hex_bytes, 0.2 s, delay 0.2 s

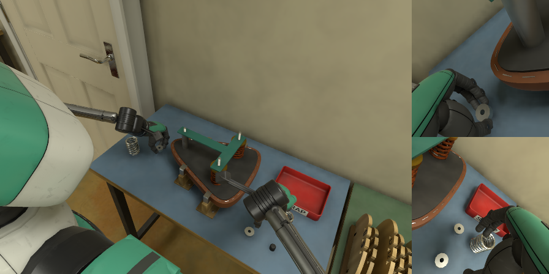R 164 599 356, 1 100 -1, 56 0 83, 60, tips 15 9 124, 24 84 125, 7 84 125, -10 40 66, -21 39 59. L -154 688 669, 0 100 0, -52 0 -85, 20, tips 15 -29 124, 23 -63 125, 6 -63 125, -10 -43 56, -22 -42 51. Base. Camera 1514, 2 69 73, 100 -2 0

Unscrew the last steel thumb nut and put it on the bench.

8008008008008008005F1800800800800800800800800800800800800800800800800800800800800800F24800800800800800800800800800800800800800800800800800800
